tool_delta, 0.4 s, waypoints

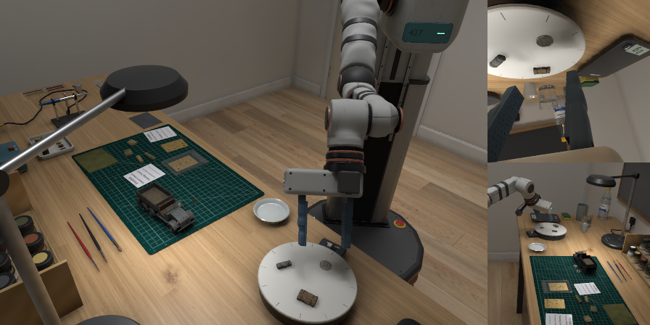R 172 449 439, -4 79 -62, 100 0 -6, 61. Camera 1296, 1 55 83, 100 -1 0

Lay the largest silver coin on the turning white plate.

R498505446499500499519
